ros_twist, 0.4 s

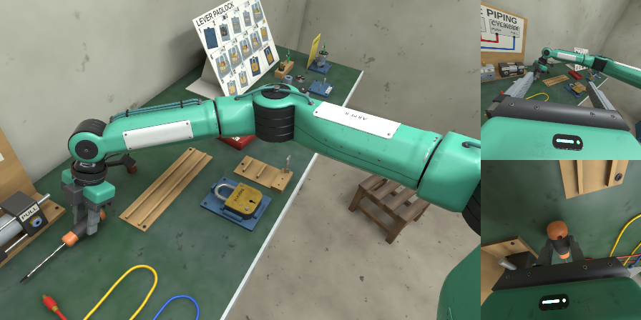R 795 -234 37, 12 34 -93, -94 35 0, 33. L 507 69 315, 42 -90 -7, -89 -43 15, 110. Base. Camera 410 115 675, 10 -71 -70, -97 -21 7

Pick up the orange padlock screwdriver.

right_twist: {linear: {x: -0.052, y: -0.021, z: 0.210}, angular: {x: 0.16, y: 0.20, z: -0.38}}
right_gripper: {position: 0.000}
left_twist: {linear: {x: 0.000, y: 0.001, z: 0.000}, angular: {x: 0.00, y: 0.00, z: 0.00}}
left_gripper: {position: 0.110}
cmd_vel: {linear: {x: 0.000, y: 0.000}, angular: {z: 0.000}}
